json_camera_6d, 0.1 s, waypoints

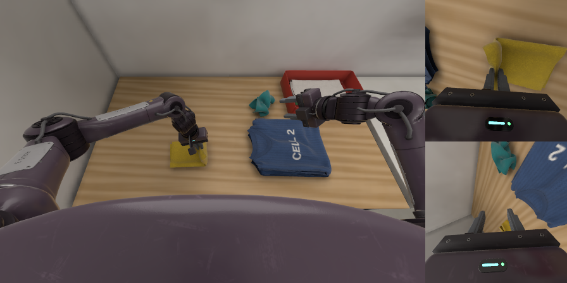R 264 -120 602, -41 -18 89, 41 84 36, 50. L -59 23 760, 19 44 88, -98 17 13, 8. Base. Head 0 62. Camera 767, 0 -47 -88
{"right": {"position": [0.264, -0.120, 0.602], "rotation": [0.816, -0.510, 0.270, 0.407, 0.841, 0.357], "gripper": 0.050}, "left": {"position": [-0.059, 0.023, 0.760], "rotation": [0.086, 0.883, -0.462, -0.977, 0.166, 0.134], "gripper": 0.008}, "base": [0.000, 0.000, 0.000], "head": [0.001, 1.082]}

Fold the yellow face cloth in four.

{"right": {"position": [0.264, -0.120, 0.603], "rotation": [0.815, -0.513, 0.270, 0.412, 0.839, 0.355], "gripper": 0.050}, "left": {"position": [-0.072, 0.021, 0.755], "rotation": [0.086, 0.880, -0.466, -0.968, 0.185, 0.171], "gripper": 0.006}, "base": [0.000, 0.000, 0.000], "head": [0.001, 1.072]}
